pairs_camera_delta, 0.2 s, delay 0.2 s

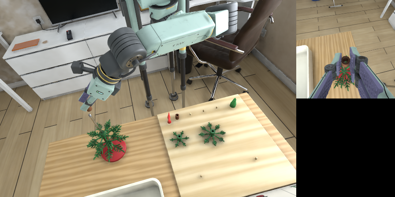R -191 14 544, -59 51 63, 3 -76 64, 16. Camera 718, -15 -64 -75

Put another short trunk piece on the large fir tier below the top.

position x=-6 y=+11 z=+6 rotation rx=-0.6 ry=-0.8 rz=-0.7 grip=-16
